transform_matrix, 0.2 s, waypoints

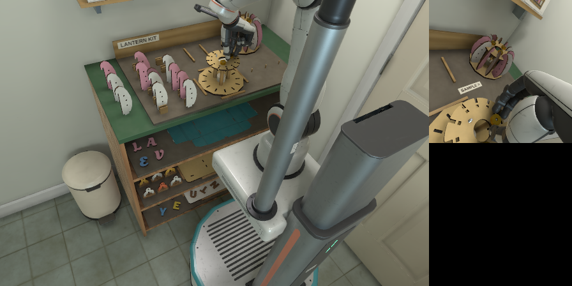R 563 -114 1010, -1 1 -100, 47 -88 -1, 24, tips 21 44 176, 34 89 178, 9 89 178, -14 57 91, -30 55 82. Base. Camera -336 526 1699, 55 -37 -75, -49 -87 7
matrix: 0.882 0.471 -0.010 0.563 0.471 -0.882 0.006 -0.114 -0.006 -0.010 -1.000 1.010; gripper: 0.024; thumb: 0.021 0.044 0.176; index: 0.034 0.089 0.178; middle: 0.009 0.089 0.178; ring: -0.014 0.057 0.091; little: -0.030 0.055 0.082
base: 0.000 0.000 0.000

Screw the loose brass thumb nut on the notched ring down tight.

matrix: 0.687 0.727 -0.002 0.563 0.727 -0.687 0.010 -0.114 0.005 -0.008 -1.000 1.010; gripper: 0.023; index: 0.033 0.087 0.178; middle: 0.009 0.087 0.178; ring: -0.014 0.057 0.094; little: -0.030 0.056 0.084
